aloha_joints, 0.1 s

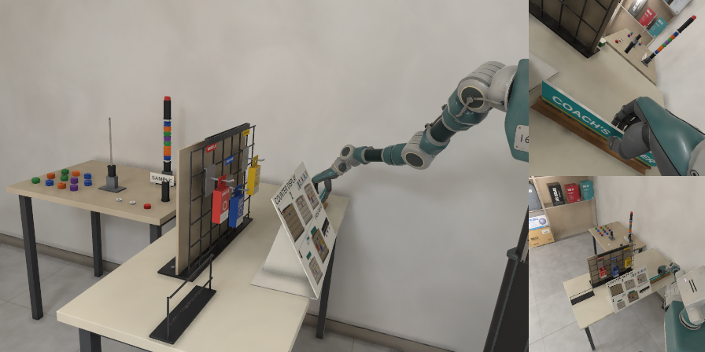R joints -29 39 77 39 68 -49 -53, 12 -778 70, 0 0 -100, 63 -77 0, 17, tips 15 31 124, 21 63 125, 4 64 125, -12 63 122, -28 65 110. Torso joints 842. Base. Camera 1051 397 623, -52 -80 -29, -85 53 7
[-0.513, 0.688, 1.352, 0.687, 1.180, -0.854, -0.918, 0.18, 0.015, 0.031, 0.124, 0.021, 0.063, 0.125, 0.004, 0.064, 0.125, -0.012, 0.063, 0.122, -0.028, 0.065, 0.110, 0.842, 0.000, 0.000, 0.000]

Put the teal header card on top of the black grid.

[-0.511, 0.692, 1.352, 0.679, 1.182, -0.853, -0.923, 0.10, 0.015, 0.035, 0.124, 0.021, 0.060, 0.125, 0.004, 0.059, 0.125, -0.012, 0.059, 0.122, -0.028, 0.060, 0.110, 0.842, 0.000, 0.000, 0.000]
